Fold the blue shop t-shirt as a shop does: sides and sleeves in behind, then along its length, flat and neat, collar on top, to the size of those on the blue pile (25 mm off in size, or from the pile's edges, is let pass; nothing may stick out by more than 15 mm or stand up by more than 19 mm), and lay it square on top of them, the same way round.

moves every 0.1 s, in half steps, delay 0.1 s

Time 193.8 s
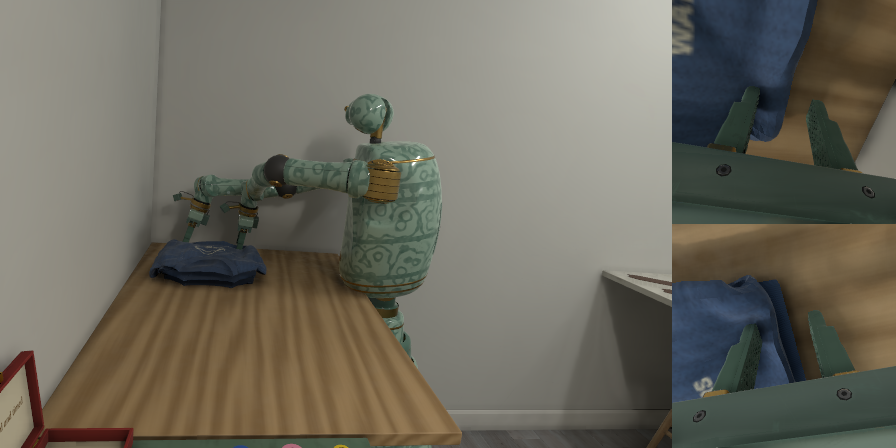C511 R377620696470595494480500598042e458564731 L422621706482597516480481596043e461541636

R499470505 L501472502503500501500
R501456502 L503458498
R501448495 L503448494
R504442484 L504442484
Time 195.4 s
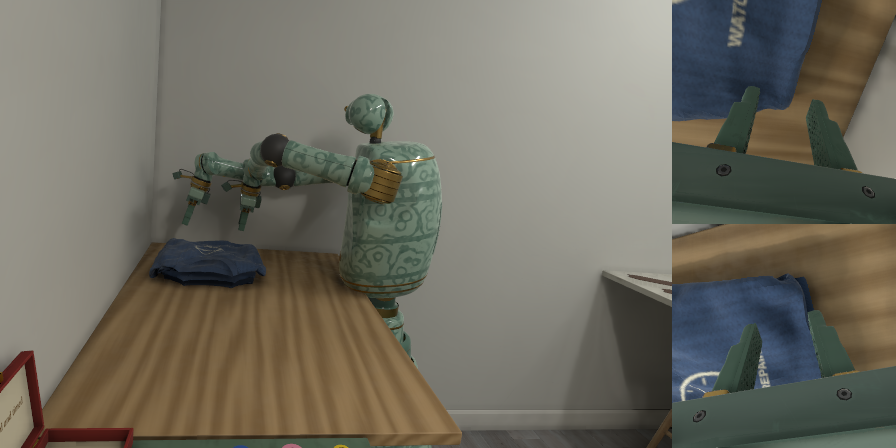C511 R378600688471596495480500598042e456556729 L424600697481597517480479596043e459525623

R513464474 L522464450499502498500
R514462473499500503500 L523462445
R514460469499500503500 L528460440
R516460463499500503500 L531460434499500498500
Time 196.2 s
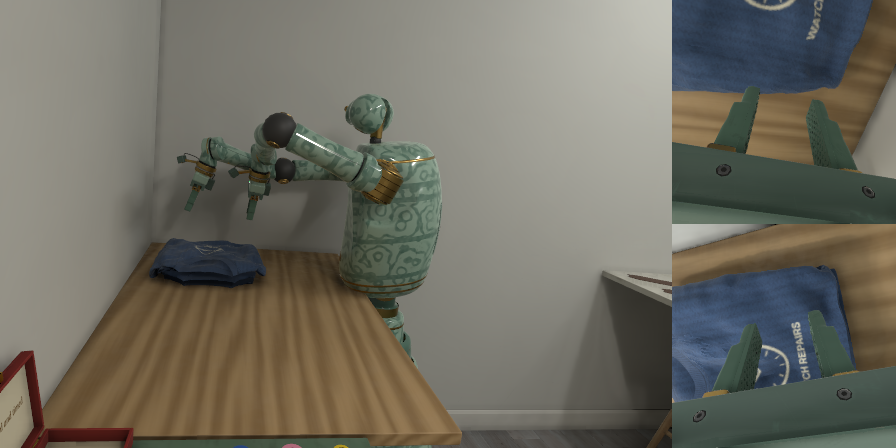C511 R384584675467594494481500598042e455550725 L436584672483597517481480596043e464510596

R518470455 L543476426
R517474453499500503500 L542480429
R517478453499500503500 L540484430499502498500
R517478458499500503500 L539486436
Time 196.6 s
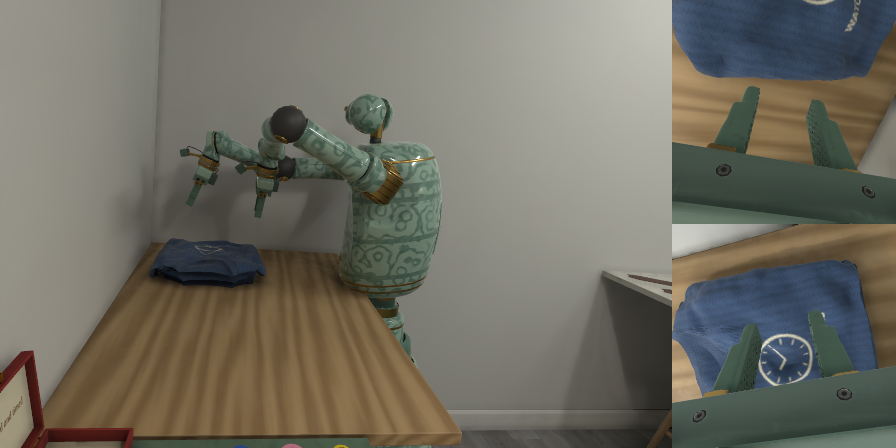C511 R388578665464593493481500598042e455547720 L445579657484597518481479596043e471506580

R516480460499500503500 L536488442498500497500
R513486467499500503500 L532490451
R512488472 L527494459
R507492484 L516496477
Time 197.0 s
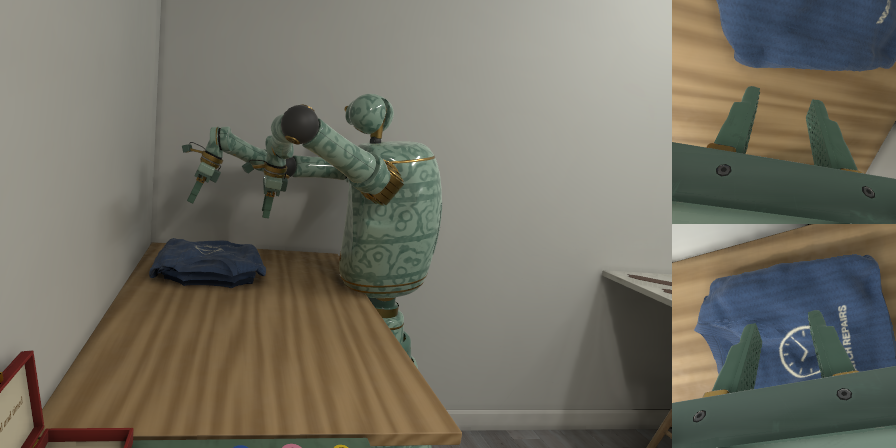C511 R391574656462592492481500598042e456544714 L452576644485597518481480596043e479505568

hold
hold
L500500500
hold
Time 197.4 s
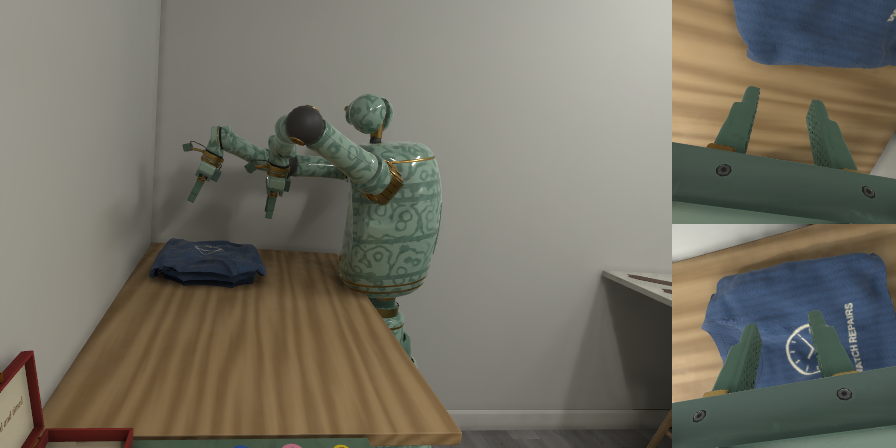C511 R392573654462592492481500598042e457544712 L454576641486597517481480596043e482505565

hold
hold
hold
L502498499
hold
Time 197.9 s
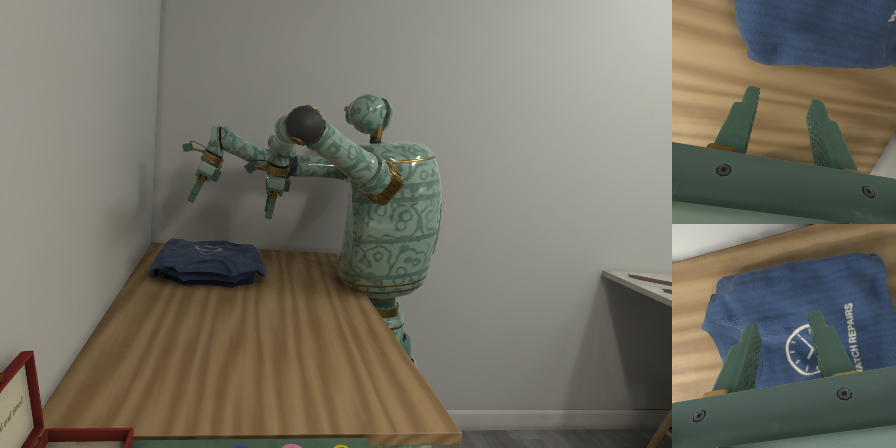C511 R392574654462592492481500598042e457544712 L454576641486598517481480596043e482505565

hold
hold
B500503502
B499510510
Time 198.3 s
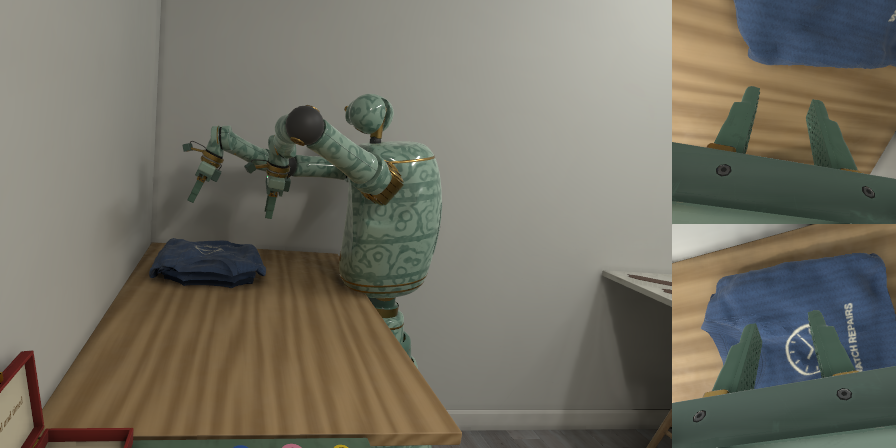C511 R392574654462592492481500598042e457544712 L454576641486598517481480596043e482505564

B498521520
B498532529
B497541537
B496547542
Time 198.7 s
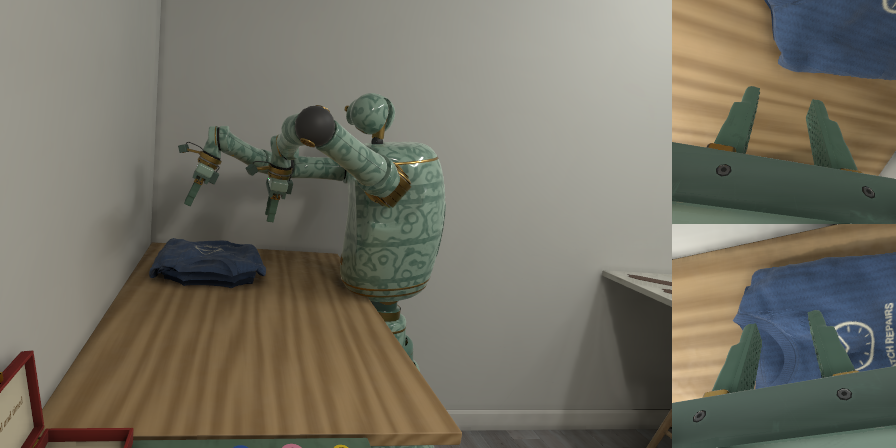C511 R394573633463592490474501597042e455544699 L458576624485598516475481595043e489505553

B496549544
B496549544
B496546542
B496540537
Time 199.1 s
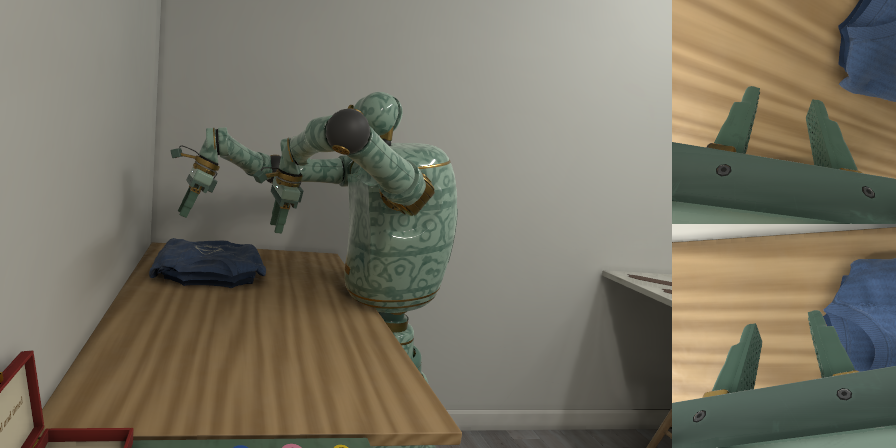C511 R404574591465592485462500592042e455544665 L468576591483598514462480591043e507505525

B497532529
B498522520
B499510509
hold
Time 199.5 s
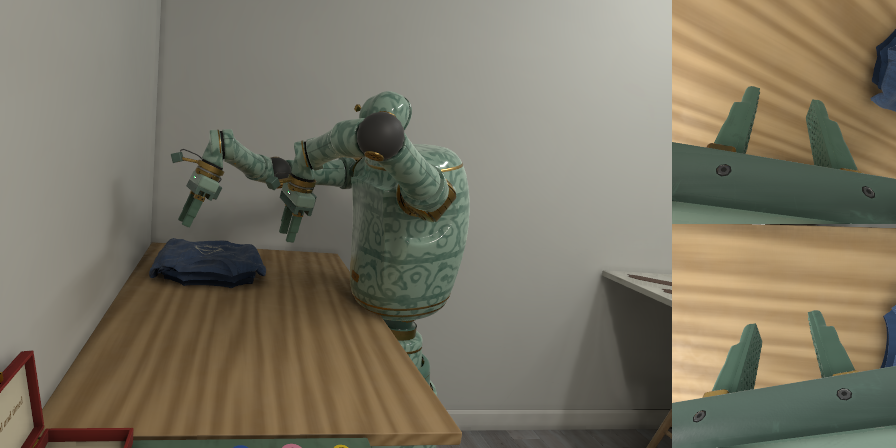C511 R412573567466592483455500589042e458544642 L476576572482597513455480587043e523505507

hold
R497510511504502500496 L496508516503502501520 B500500500
R496522514510504501500 L492520526508504502500
R493530520511506503500 L489528537511506503500
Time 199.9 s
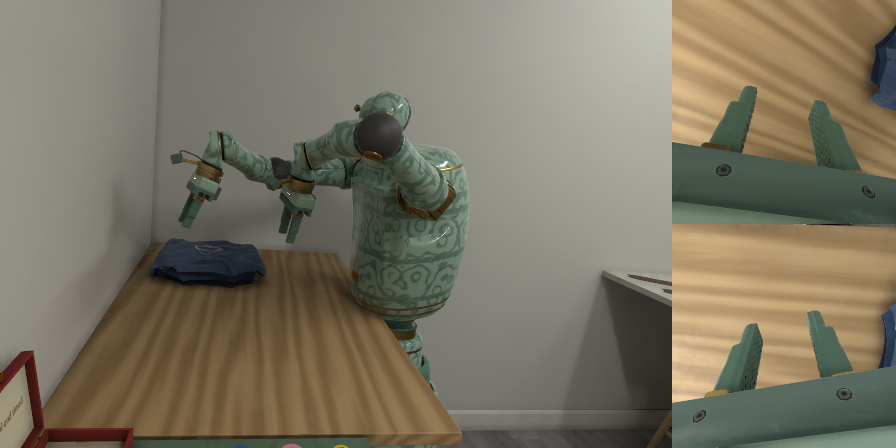C511 R412575569466593485455498590038e458544642 L475577574482597514456479587061e522506507

R488532528514506504500 L485530546512506505500
R487536533515508503500 L482532552512506505500
R489540532515508503500 L482534552512506505500
R487544533518508503500 L482538557515508505500
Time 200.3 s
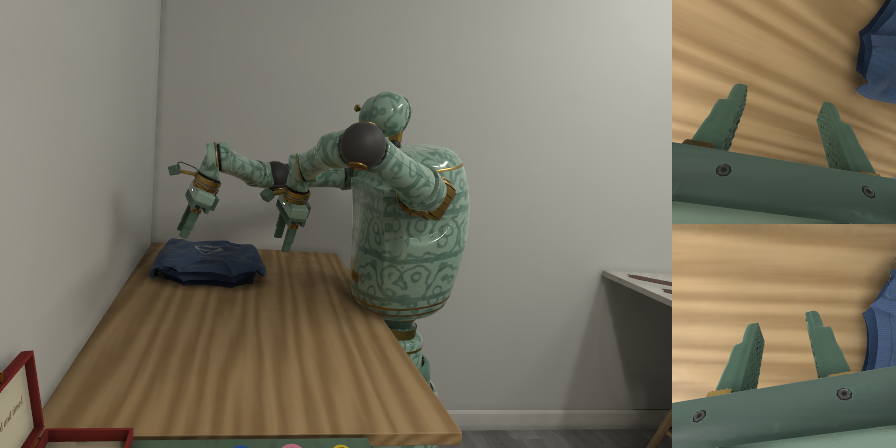C511 R409583575463593496460488591038e459547642 L471584584480595523461471587063e515511509

R486546536518510503500 L480542560517508506500
R487546538518510503500 L479544563517508506500
R486546540521510504500 L477544564516508507500
R487546542521510504500 L477544564516510507500
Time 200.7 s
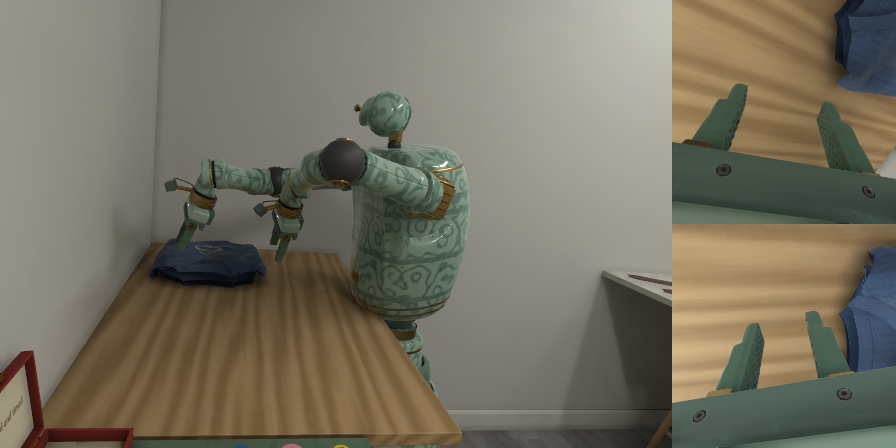C511 R406593583461591512467474591038e460550641 L467594597478591535468459586063e506520513

R487546542521510504500 L479542563517510506500
R487544542518508503500 L479542563517508506500
R487540542518508503500 L480542560516508504500
R487540542518508503500 L480540558515508505500
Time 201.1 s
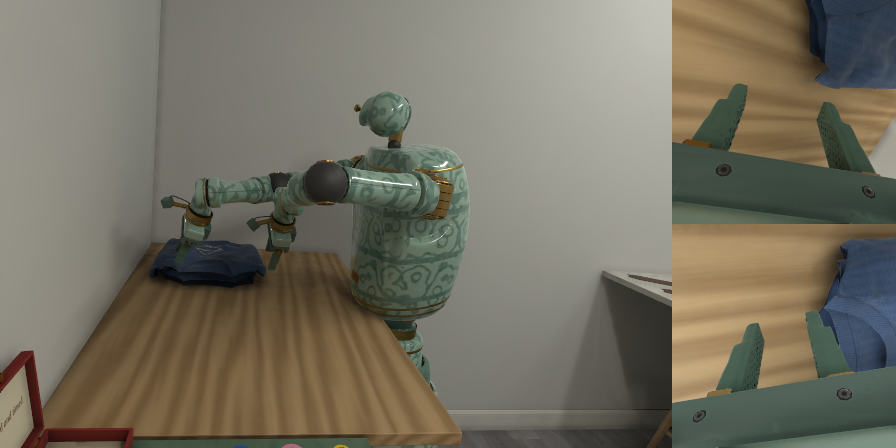C511 R403603592460587528474460588038e461554639 L462603610478586547475449582063e499533520

R490536538518508503500 L481538555515508505500
R492534535515508503500 L483536549513506506500
R491530533514508504500 L483532547513506506500
R493526527511506503500 L486528540512506505500
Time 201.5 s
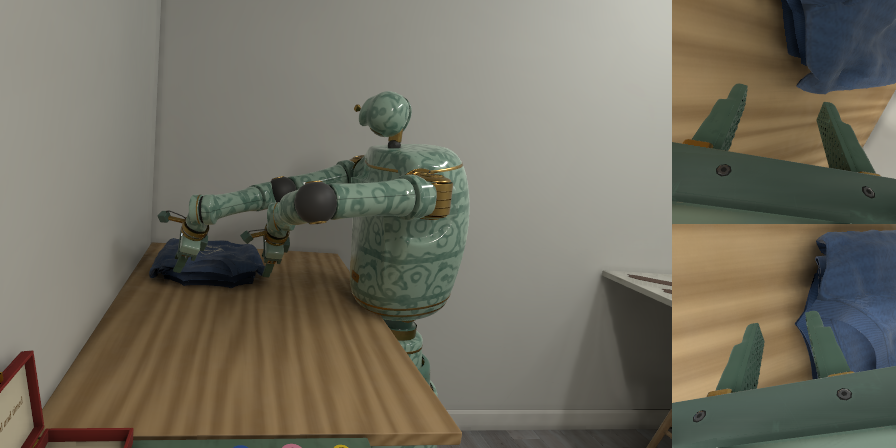C511 R400611600460582541481449584038e465557636 L458612622478580556482440578063e494545526

R494520522511504503500e546490443 L489522532509504504500
R496510514e542488448 L492512518
L499504505
hold
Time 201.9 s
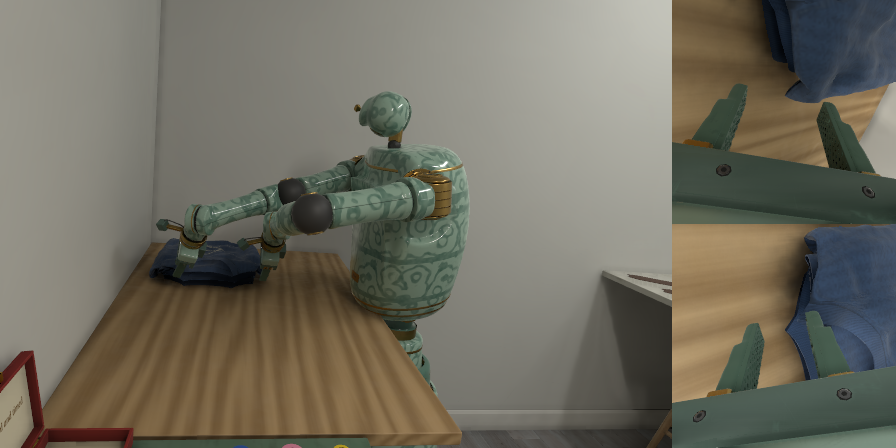C511 R399615604460579547484444581038e472556627 L455616627478576561485436575063e493552530

hold
hold
R503498501
R501504506500502500500e483510522 L501504506
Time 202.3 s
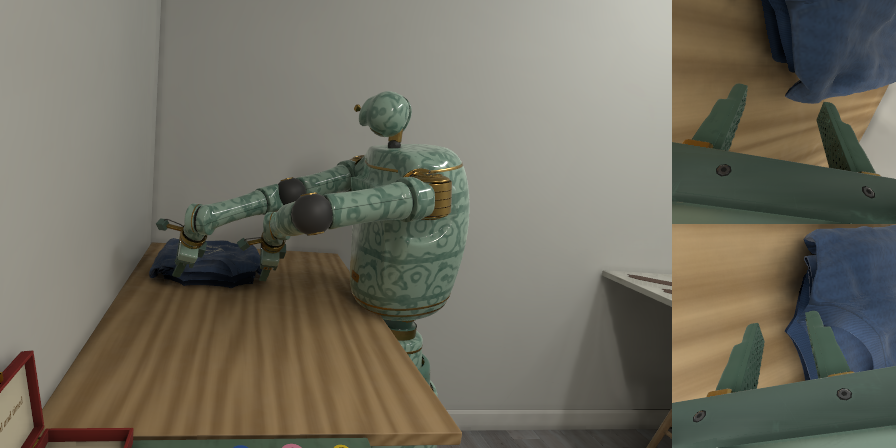C511 R399615604460579547484444581038e472556626 L455616627478576561485436575063e493552530

R498510517e456526556 L499512519
R495516531e448532570 L497516530
R493512536500500500500e459530568 L496514537
R495506535 L497508539
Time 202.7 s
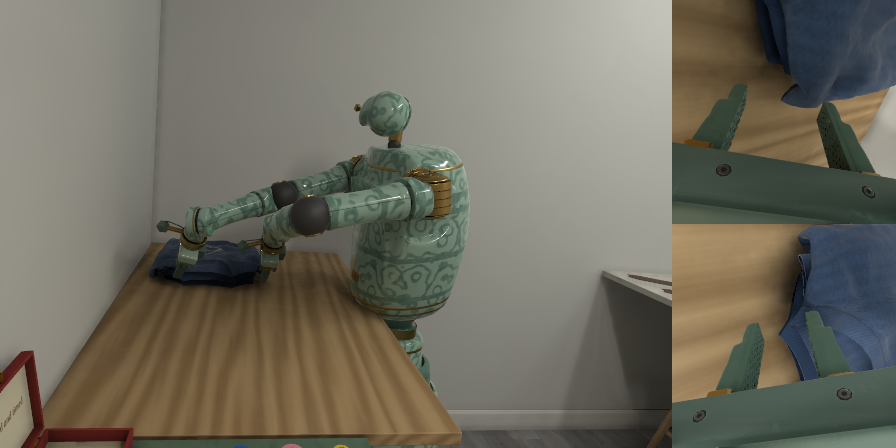C511 R398617607461579547484444581038e466560635 L455618631478576561485436575063e492554534

R495502535 L494502538
R493500532500500500497 L496500533500500500493
R495500524 L496498525
R499498514500500500489 L497498515500500500481
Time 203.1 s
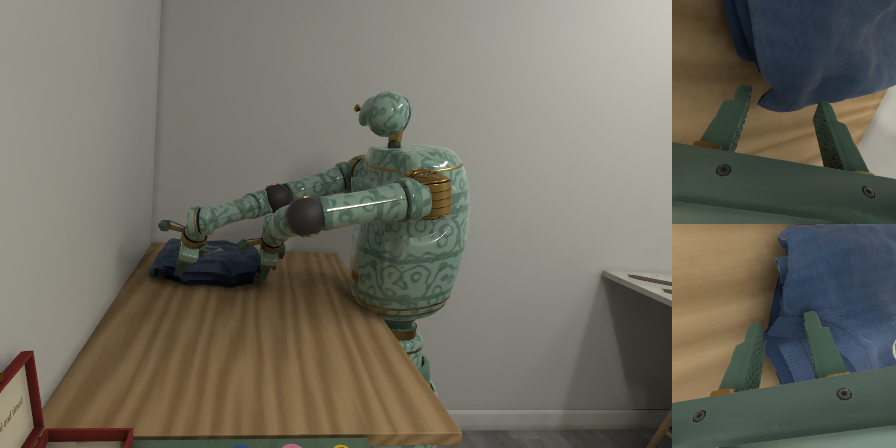C511 R396618615460579547484444581035e460564647 L454620639478576561485436575056e490556541

R501496506 L501496506
R499496503502500499490 L501496502500500500482
R500496500502500499490
R502496499500500500497 L502498499
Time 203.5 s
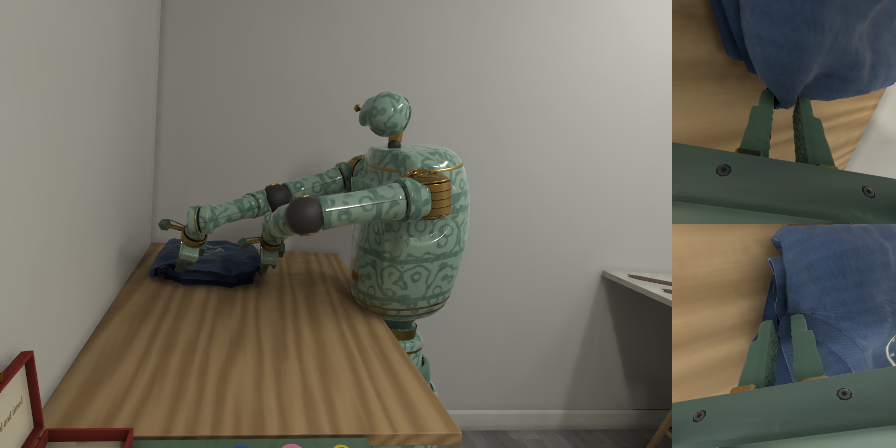C511 R396618616461579547484443581014e459564649 L453619641478576561485436575018e489556543

hold
hold
hold
R500500500500500500494 L500498500501500502491
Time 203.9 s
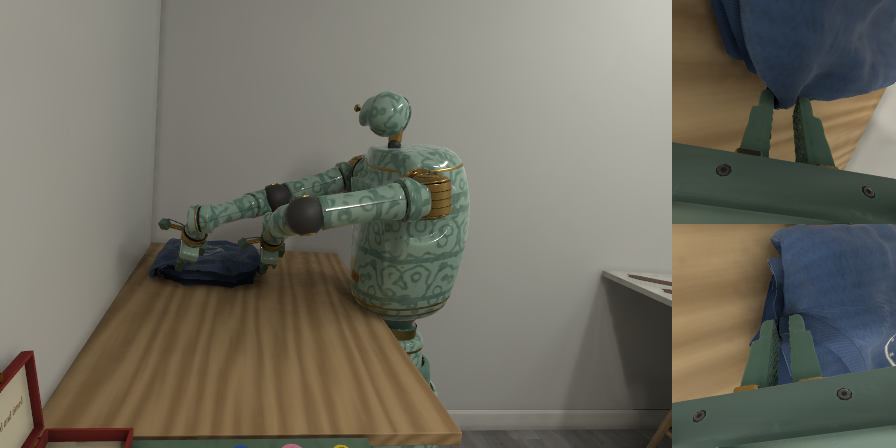C511 R396617616461579547484444581011e459564649 L453619641478576561485436575018e489556543

R500500500500500500494 L500498500501500502491
L501500502500500500495
hold
hold
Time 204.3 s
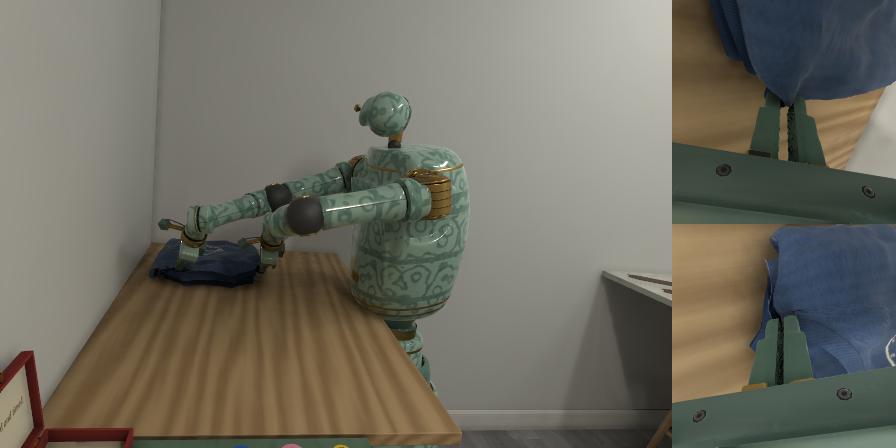C511 R396617616461579547484443581003e459564649 L453619641478576561485436575005e489556542

hold
L502498499
hold
L500498500500500500490
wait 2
